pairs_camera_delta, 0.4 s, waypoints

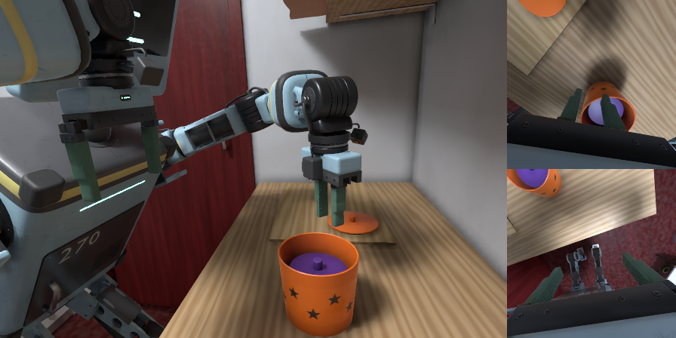R -178 11 397, 8 96 26, -33 27 -90, 110. L 141 84 521, 8 96 26, 36 22 -91, 36. Base. Camera 372, -8 -96 -26

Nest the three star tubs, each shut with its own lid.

R: position x=+0 y=+0 z=+0 | L: position x=+71 y=-21 z=+127 rotation rx=+0.2 ry=+0.0 rz=+0.1 | base forward=+0 left=+0 turn_left=+0.0
